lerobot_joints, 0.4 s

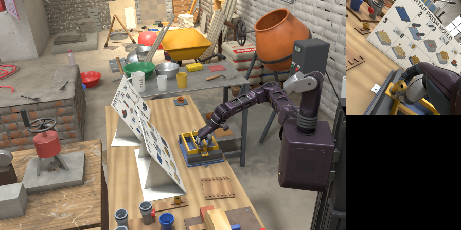R joints 100 79 -112 117 72 -44 24, 460 -278 98, -1 0 -100, 93 37 0, 22, tips 12 22 105, 20 57 105, 5 56 105, -9 36 47, -18 35 43. Torso joints 597. Base. Camera 225 1069 1031, 24 -84 -48, -97 -25 -6
{"j1.pos": 99.6, "j2.pos": 78.5, "j3.pos": -111.7, "j4.pos": 116.9, "j5.pos": 71.6, "j6.pos": -43.6, "j7.pos": 24.4, "grip.pos": 27, "thumb_x.pos": 11.8, "thumb_y.pos": 21.8, "thumb_z.pos": 104.5, "index_x.pos": 20.1, "index_y.pos": 56.8, "index_z.pos": 105.4, "middle_x.pos": 4.8, "middle_y.pos": 56.1, "middle_z.pos": 104.7, "ring_x.pos": -8.7, "ring_y.pos": 35.9, "ring_z.pos": 46.7, "little_x.pos": -18.3, "little_y.pos": 34.8, "little_z.pos": 42.9, "t1.pos": 597.5, "forward.pos": 0.0, "left.pos": 0.0, "turn_left.pos": 0.0}

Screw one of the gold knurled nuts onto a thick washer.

{"j1.pos": 96.8, "j2.pos": 69.8, "j3.pos": -109.5, "j4.pos": 125.5, "j5.pos": 46.6, "j6.pos": -75.3, "j7.pos": 89.9, "grip.pos": 9, "thumb_x.pos": 16.0, "thumb_y.pos": 45.9, "thumb_z.pos": 96.5, "index_x.pos": 18.2, "index_y.pos": 43.7, "index_z.pos": 101.5, "middle_x.pos": 5.0, "middle_y.pos": 45.6, "middle_z.pos": 100.2, "ring_x.pos": -8.8, "ring_y.pos": 36.1, "ring_z.pos": 46.3, "little_x.pos": -17.8, "little_y.pos": 34.4, "little_z.pos": 43.3, "t1.pos": 597.6, "forward.pos": 0.0, "left.pos": 0.1, "turn_left.pos": 0.0}
